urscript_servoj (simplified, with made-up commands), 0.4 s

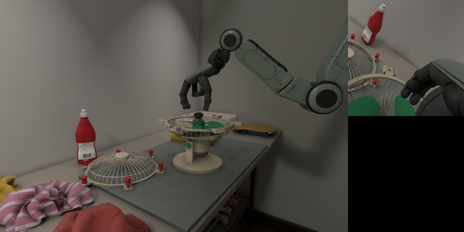R joints -6 17 113 -16 -96 20, 637 23 247, 0 0 -100, 94 -35 0, 66, tips 20 14 149, 31 99 150, 8 99 150, -14 49 80. Torso joints 712. Base. Camera 482 812 347, 29 -94 -17, -96 -29 0
servoj([-0.1130, 0.2899, 1.9761, -0.2838, -1.6752, 0.3568])
rq_move(109)
set_thumb([0.020, 0.014, 0.149])
set_index([0.031, 0.099, 0.150])
set_middle([0.008, 0.099, 0.150])
set_ring([-0.014, 0.049, 0.080])
set_torso([0.712])
set_base([0.000, 0.000, 0.0000])

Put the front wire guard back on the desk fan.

servoj([-0.1805, 0.4713, 1.6812, -0.3145, -1.5730, 0.4377])
rq_move(92)
set_thumb([0.019, 0.009, 0.149])
set_index([0.031, 0.102, 0.150])
set_middle([0.008, 0.102, 0.150])
